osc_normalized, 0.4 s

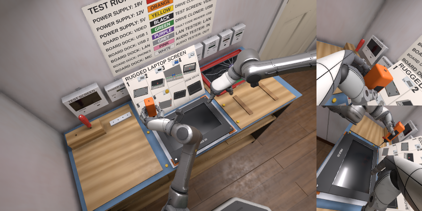R 678 -134 962, 0 -14 -99, 28 95 -14, 71, tips 9 -10 133, 16 107 136, 6 47 80, -11 43 72. L 777 194 1002, 91 -21 -36, -22 -97 1, 36, tips 14 -23 134, 24 -74 135, 7 -75 135, -11 -75 131. Base. Camera 339 297 1726, 51 -17 -85, -46 -88 -10

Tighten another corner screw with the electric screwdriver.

[-0.002, 0.000, 0.002, 0.000, 0.000, 0.000, -0.36, 0.000, 0.000, 0.000, 0.000, 0.000, 0.000, 0.000, 0.000, 0.000, 0.000, 0.000, 0.000, -0.003, 0.001, 0.070, 0.002, 0.001, -0.049, 0.60, 0.000, 0.000, 0.000, 0.000, 0.000, 0.000, 0.000, 0.000, 0.000, 0.000, 0.000, 0.000, 0.000, 0.000, 0.000]
